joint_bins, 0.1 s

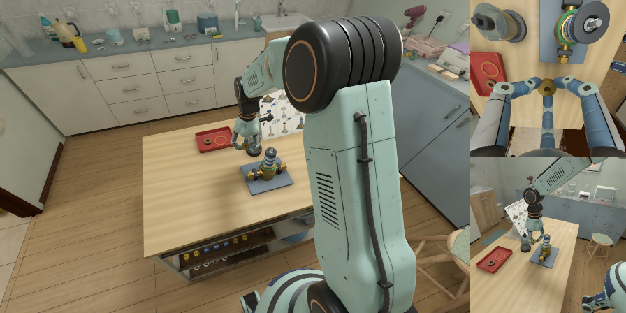R joints 0 31 95 0 48 -153, 526 -5 985, 1 0 -100, -89 46 -1, 23, tips 0 -21 146, 17 9 146, -17 10 146. Torso joints 306. Base. Camera 43 188 1553, 60 -19 -77, -30 -96 0

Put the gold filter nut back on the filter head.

136 121 132 129 131 126 16 128 128 128 128 128 128 128 128 128 128 128 128 128
